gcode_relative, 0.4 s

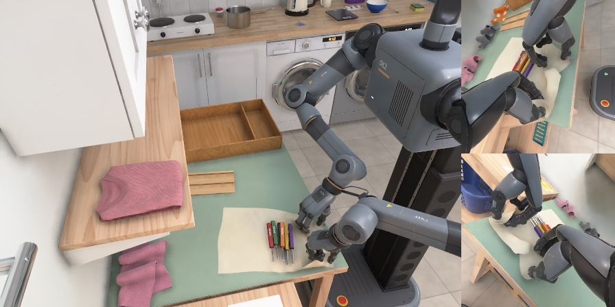R 354 116 842, 4 1 -100, 96 28 4, 36, tips 17 21 123, 26 73 125, 6 73 125, -13 40 66. L 359 236 843, -18 16 -97, -71 66 24, 9, tips 17 -34 123, 25 -59 125, 6 -59 124, -13 -40 67. Base. Camera 681 720 1699, -9 -76 -64, -99 16 -5

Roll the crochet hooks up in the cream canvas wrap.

T1 G91 G1 X0.0 Y0.0 Z0.0 A0.0 B0.0 C0.0 S35.9
T2 G91 G1 X1.7 Y-1.5 Z-1.2 A0.0 B0.0 C0.0 S0.0
T2 M100 (thumb) 0.1 -5.3 0.7
T2 M100 (index) -0.5 6.4 0.2
T2 M100 (middle) 0.0 6.5 0.2
